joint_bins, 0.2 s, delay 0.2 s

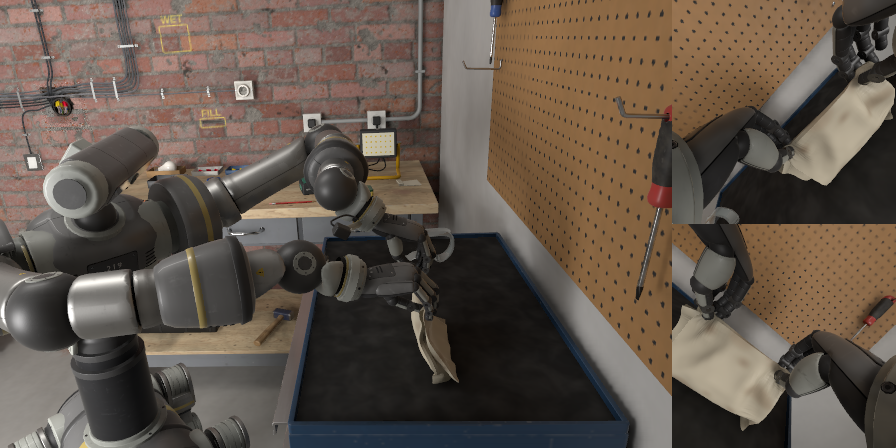R joints 128 -3 -94 66 70 -25 37, 743 283 123, 27 46 -85, 52 67 53, 0, tips 15 39 101, 17 51 105, 3 49 105, -11 44 102, -24 46 92. L joints -7 117 45 116 61 -83 86, 658 376 121, 15 19 -97, -76 -61 -24, 0, tips 15 -39 102, 19 -50 105, 4 -47 104, -11 -43 102, -23 -45 92. Torso joints 147. Camera 1143 -222 508, -71 61 -36, 67 74 -5

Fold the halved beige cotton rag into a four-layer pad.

126 142 126 152 128 121 131 2 128 128 128 128 128 128 128 128 128 128 128 128 128 128 128 124 132 127 143 136 120 143 1 128 128 128 128 128 128 128 128 128 128 128 128 128 128 128 128
